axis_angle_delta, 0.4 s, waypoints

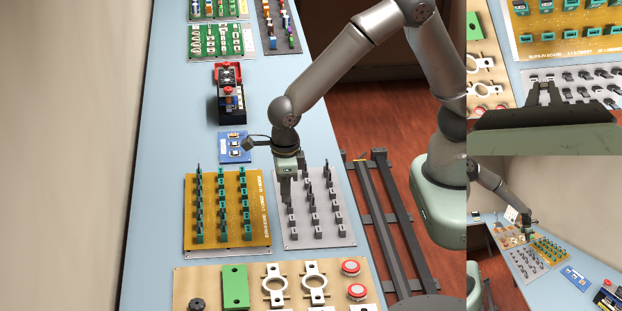R 491 139 910, 0 0 -100, 1 -100 0, 19. Base. Camera 632 1659 1984, -1 -85 -53, -100 4 -4

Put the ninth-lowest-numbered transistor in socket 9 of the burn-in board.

position: 12.7 -5.8 -0.4; rotation: -0.24 -0.96 0.11 0.2; gripper: 0.0
base: 0.0 0.0 0.0
